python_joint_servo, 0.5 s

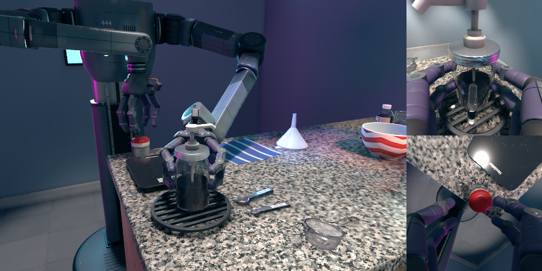R joints 86 35 -96 125 -98 85 -38, 338 12 101, 0 0 -100, 62 -78 0, 73, tips 22 -46 176, 22 46 176, -22 46 176, -22 -46 176. L joints 75 45 -115 95 -43 -34 -140, 756 30 84, 86 -43 -27, -45 -89 0, 68, tips 22 42 175, 22 -45 176, -22 -45 176, -22 43 175. Torso joints 736. Camera 1281 -185 352, -87 40 -29, 42 91 0
right.servo_j([1.497, 0.608, -1.682, 2.179, -1.713, 1.483, -0.663])
right.gripper.move(0.073)
right.move_thumb(0.022, -0.046, 0.176)
right.move_index(0.022, 0.046, 0.176)
right.move_middle(-0.022, 0.046, 0.176)
right.move_ring(-0.022, -0.046, 0.176)
left.servo_j([1.300, 0.791, -2.012, 1.662, -0.753, -0.590, -2.452])
left.gripper.move(0.068)
left.move_thumb(0.022, 0.042, 0.175)
left.move_index(0.022, -0.045, 0.176)
left.move_middle(-0.022, -0.045, 0.176)
left.move_ring(-0.022, 0.043, 0.175)
torso.move(0.736)

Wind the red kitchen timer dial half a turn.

right.servo_j([1.479, 0.633, -1.703, 2.154, -1.740, 1.459, -0.708])
right.gripper.move(0.057)
right.move_thumb(0.022, -0.041, 0.176)
right.move_index(0.022, 0.041, 0.176)
right.move_middle(-0.022, 0.041, 0.176)
right.move_ring(-0.022, -0.041, 0.176)
left.servo_j([1.292, 0.790, -2.008, 1.655, -0.775, -0.590, -2.438])
left.gripper.move(0.064)
left.move_thumb(0.022, 0.043, 0.175)
left.move_index(0.022, -0.046, 0.176)
left.move_middle(-0.022, -0.046, 0.176)
left.move_ring(-0.022, 0.044, 0.175)
